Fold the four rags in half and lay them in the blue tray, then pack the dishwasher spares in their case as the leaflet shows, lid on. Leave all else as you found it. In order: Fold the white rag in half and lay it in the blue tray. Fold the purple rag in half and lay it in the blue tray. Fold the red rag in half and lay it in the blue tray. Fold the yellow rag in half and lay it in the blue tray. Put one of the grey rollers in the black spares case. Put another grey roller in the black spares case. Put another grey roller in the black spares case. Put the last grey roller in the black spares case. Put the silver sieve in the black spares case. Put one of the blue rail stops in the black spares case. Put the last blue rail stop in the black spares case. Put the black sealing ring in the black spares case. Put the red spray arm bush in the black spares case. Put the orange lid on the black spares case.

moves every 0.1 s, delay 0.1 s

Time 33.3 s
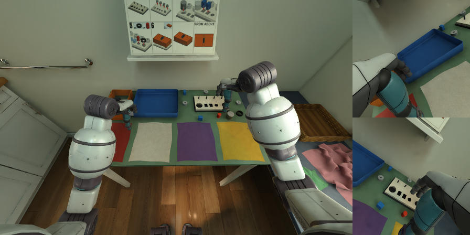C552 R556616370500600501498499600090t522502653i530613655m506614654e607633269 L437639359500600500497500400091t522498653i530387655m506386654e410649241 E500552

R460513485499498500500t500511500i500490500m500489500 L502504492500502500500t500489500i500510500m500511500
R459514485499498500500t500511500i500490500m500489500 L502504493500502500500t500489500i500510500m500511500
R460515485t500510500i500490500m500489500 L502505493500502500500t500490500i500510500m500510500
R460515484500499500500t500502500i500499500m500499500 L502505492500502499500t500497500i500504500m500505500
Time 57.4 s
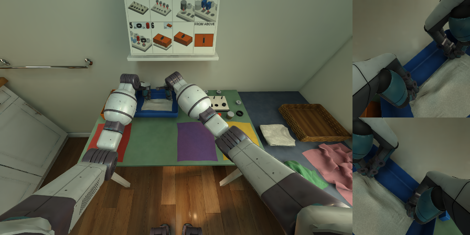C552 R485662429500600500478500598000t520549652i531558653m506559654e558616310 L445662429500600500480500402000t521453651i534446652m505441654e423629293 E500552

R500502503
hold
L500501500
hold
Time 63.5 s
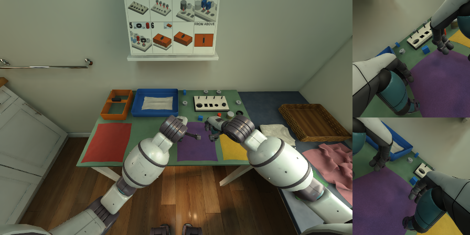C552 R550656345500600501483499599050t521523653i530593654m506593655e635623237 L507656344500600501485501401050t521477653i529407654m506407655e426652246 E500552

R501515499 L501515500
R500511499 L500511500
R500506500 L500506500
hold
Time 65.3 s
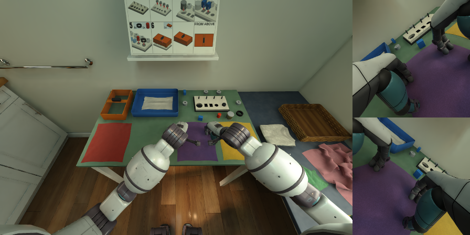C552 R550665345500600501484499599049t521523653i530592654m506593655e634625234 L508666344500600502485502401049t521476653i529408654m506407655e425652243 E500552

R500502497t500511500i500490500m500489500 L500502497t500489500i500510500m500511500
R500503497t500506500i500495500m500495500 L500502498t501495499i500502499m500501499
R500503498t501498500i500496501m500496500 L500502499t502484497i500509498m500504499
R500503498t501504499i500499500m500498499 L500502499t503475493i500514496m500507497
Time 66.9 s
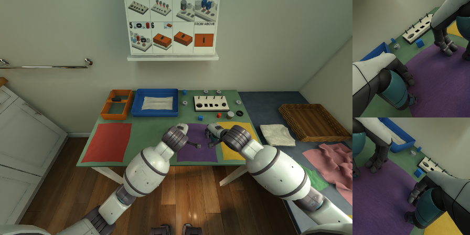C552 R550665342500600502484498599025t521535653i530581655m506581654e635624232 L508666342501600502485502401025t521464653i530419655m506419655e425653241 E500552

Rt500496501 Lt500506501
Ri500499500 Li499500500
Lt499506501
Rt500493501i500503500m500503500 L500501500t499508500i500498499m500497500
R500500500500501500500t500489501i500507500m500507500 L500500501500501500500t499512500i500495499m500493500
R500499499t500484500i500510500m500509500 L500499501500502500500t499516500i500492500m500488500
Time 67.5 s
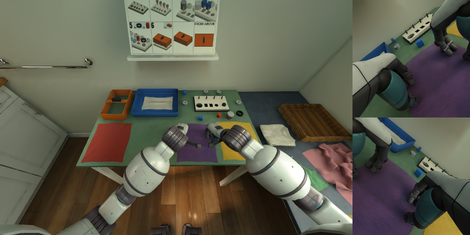C552 R550665342500600501484499599028t522534653i530582655m506583654e634625232 L508666342501600502485502401029t521467653i530418654m506417655e425653241 E500552

R500498499501502500500t500482499i500511500m500510500 L500497502500502500500t500517500i500490501m500488500
R501498499t500483499i500511500m500511500 L500497502500502500500t500517499i500490500m500491500
Rt500493500i500509500m500510500 Lt500509500i500489500m500492500
Rt500501500 Lt500501500
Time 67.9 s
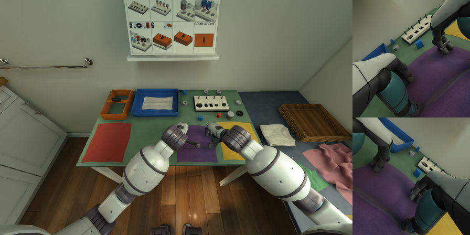C552 R550665342500600502486498599063t522512653i530596655m506596654e634625232 L508665343500600502482502402063t521488653i530405655m506403655e424652242 E500552

R500500500 Lt500496500i500496500
hold
hold
hold
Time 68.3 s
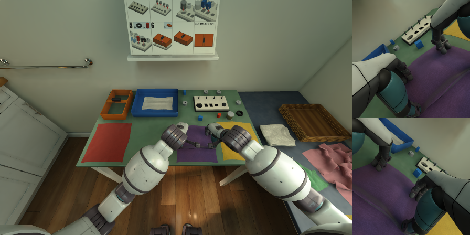C552 R550665342500600502486498599064t522515653i530600655m506600654e634625232 L508665343500600502482502402065t521485653i530400655m506399655e424652242 E500552

Lt500499500
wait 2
L500501500
R500502500 L500502500
R500504500 L500504500
R500505500 L500504500501500500500
R500504500 L500504500
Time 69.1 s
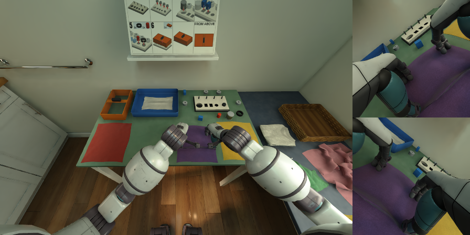C552 R550666342500600502486498599064t522515653i530600655m506600654e634625231 L508666343500600502482502402065t521485653i530400655m506399655e424652242 E500552

R500504500 L500504500
L500505501
R500504501
Ri500501500 Lm500501500
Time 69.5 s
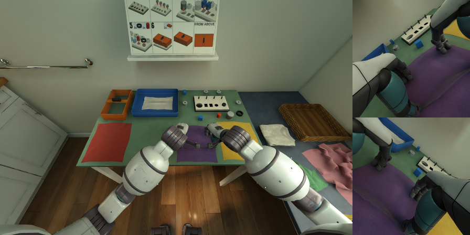C552 R550666342500600502486498599064t521515653i530600655m506600654e634625232 L508666343500600502482502402065t521485653i530400655m506399655e424652242 E500552

Rt500501501 Lt500499501
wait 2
R500504502 L499505502
R501504504 L499505504
R501504506 L499505505
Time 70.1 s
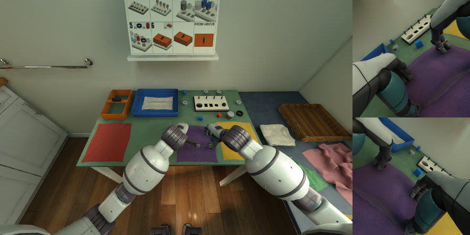C552 R550666343500600501486499599065t521515654i530600655m506600654e634625233 L508666343500600501482502402065t521485654i530400655m506400655e424652243 E500552

R501504508 L499505507t500498500
R500504509t500501499i499500500 L500505508t500499500
R501504510t500505499i500498500m500499500 L500505509t500495500i500503500m500501500
R501504510t500510499i500496500m500498500 L499505509t500489500i500505500m500502500
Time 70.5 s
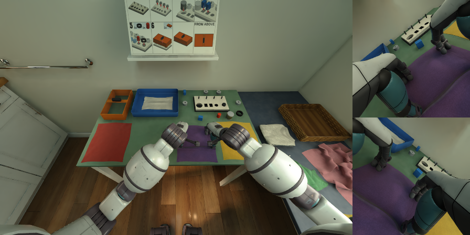C552 R550666345500600501486499599066t521512653i530598654m506599654e633626235 L509666345500600501483501402070t522491654i530400655m506402654e425652245 E500552

R501504510t500511500i500497500m500498500 L499505509t500482499i500508500m500503500
R500504509t500508500m500498500 L499505508t500479498i500507499m500503499
R500504509 L500505508t500483498
R500504508t500505500 L500505507t500488499m500503500
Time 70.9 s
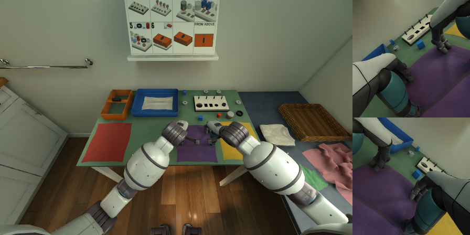C552 R550666348500600501486499599059t521515653i530593654m506596654e632627237 L508666348500600501482501402056t522483653i530408654m506406654e425652246 E500552

R501503506 L500503506t500493500
R501499503t500504500i500502500 L500499504t500495500i500499501
R501495500 L500496501
R500492497 L500493498m500501500
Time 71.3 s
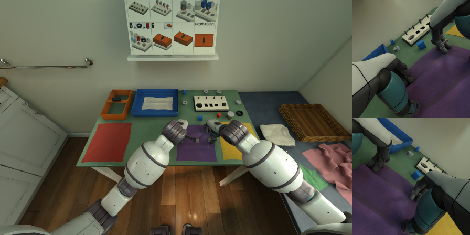C552 R550665349500600502486498599057t522518653i530594654m506596654e632626237 L508665349500600502482502402049t522478653i530408654m506408654e426652246 E500552

R499492494m500499500 L500492494t500503500i500496500m500496501
R499494492t500499500i500505500m500503500 L500493491t500507501i500492500m500492501
R500496492t500497500i500506500m500505500 L500496491m500492501
R500498493 L500499493m500495500
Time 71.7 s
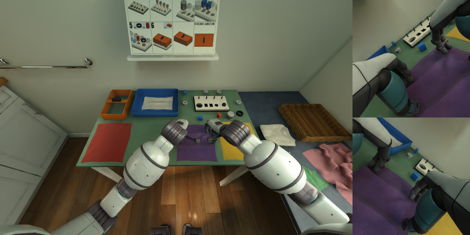C552 R550662346500600502486498599059t522518653i530597654m506597654e633626235 L508662346501600503482503402059t522482653i530402655m506403655e425652245 E500552

R500500495 L500500495t500502500
Li500499500
hold
hold
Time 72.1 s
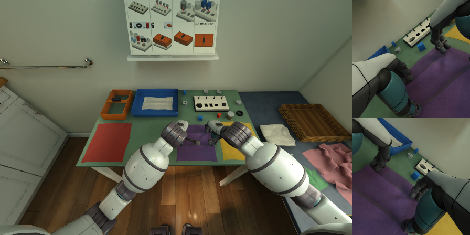C552 R550662345500600502486498599064t521516653i530600654m506600654e633625234 L508662345501600503482503402064t522484654i530400655m506399655e425652244 E500552

R501503498 L500503497500499500500
R500505495500499500500 L500505495499498500500
R500506494499498500500 L500506494
R500506496 L500506495
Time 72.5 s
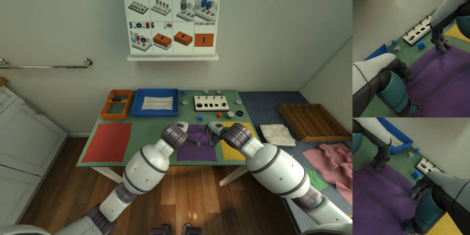C552 R550663343500600502485498599064t521516653i530600654m506600654e634625233 L508663343501600502484502401064t522484654i530400655m506399655e425653242 E500552

R500508498 L500508496500499500500e497500497
R500509498500499500500 L500508498e497500497
R500506499 L500507499
R501505499 L500506499
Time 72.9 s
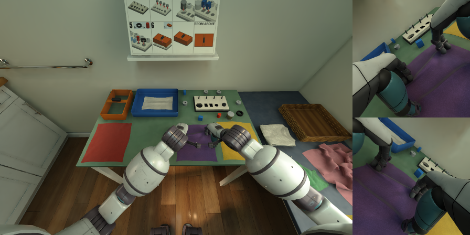C552 R550666343500600502483498599064t522516653i530600654m506600654e634625232 L508666342501600502485502401064t521484654i530400655m506400655e425653241 E500552

hold
R500505500 L500506500t500501500
Lm500501500
hold
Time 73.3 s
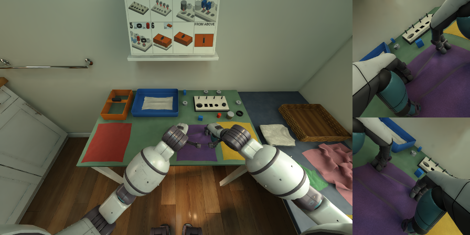C552 R550666343500600501484499599063t521517653i530600654m506601654e634625233 L508666342501600501485501401064t521484653i530400655m506399654e425653242 E500552

Rt500502500i500498500m500499500 Lt500499500i500502500m500502500
Rt500506500i500495500m500496500 Lt500495500i500505500m500505500
hold
Rt500505500m500496500 Li500505500m500501500
R501505501i500495500m500496500 Li500505500m500499500
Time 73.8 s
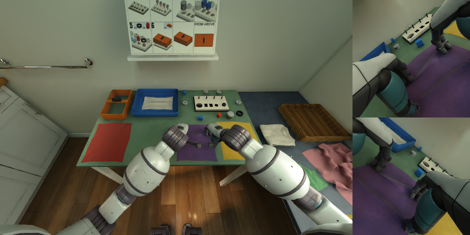C552 R550666343500600501484499599059t521518653i530598654m506597654e634625233 L509666342501600501485501401060t521483653i530405655m505400654e425653242 E500552

Rt500505500m500496500 Li500505500
Rt501500500i500496500m500496500 Lt501495500i500505500
Ri500495500m500496500 Li500506500
Rm500496500 Li500506500
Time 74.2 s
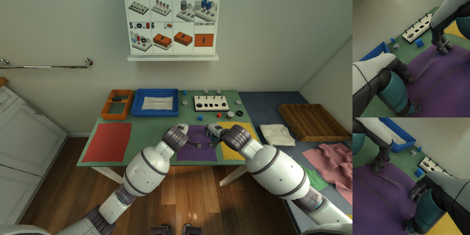C552 R550666343500600501484499599056t521517653i530595654m506592654e634625233 L509666342500600501485501401056t521482653i530411655m505400654e425653242 E500552

Rt500501500i500495500m500496500 Lt501495500i500506500
Rm500496500 Lt501499500i500506500
Ri500495500m500496500 Li500507499
Ri500495500m500496500 Li500508499
